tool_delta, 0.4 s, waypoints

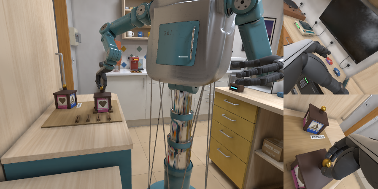R -240 217 1011, 0 100 0, -73 0 69, 25, tips 15 27 124, 24 66 125, 6 67 125. L 255 49 446, -91 15 38, 36 -16 92, 96, tips 15 12 123, 21 -106 124, 4 -106 125. Base. Camera 375, 0 25 97, 100 -1 0

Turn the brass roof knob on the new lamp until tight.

R500500500500500500484t501515496i499490497m500492497
